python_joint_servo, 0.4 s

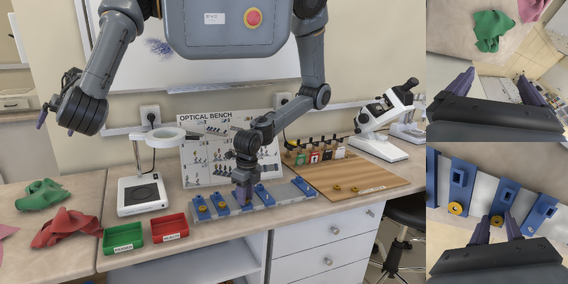R joints 17 25 -122 110 -9 -80 -91, -60 -63 49, 1 0 -100, 63 -78 0, 34. L joints -41 17 33 129 14 -88 0, 191 592 257, 0 57 -82, -48 72 50, 94. Torso joints 578. Base. Camera -766 142 562, 91 -13 -39, -14 -99 -2
right.servo_j([0.293, 0.431, -2.131, 1.913, -0.159, -1.399, -1.594])
right.gripper.move(0.034)
left.servo_j([-0.722, 0.296, 0.577, 2.250, 0.239, -1.537, 0.007])
left.gripper.move(0.094)
torso.move(0.578)
base.move(0.000, 0.000, 0.000)

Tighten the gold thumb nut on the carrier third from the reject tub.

right.servo_j([0.331, 0.372, -2.105, 1.895, -0.585, -1.381, -2.102])
left.servo_j([-0.721, 0.294, 0.579, 2.251, 0.239, -1.538, 0.005])
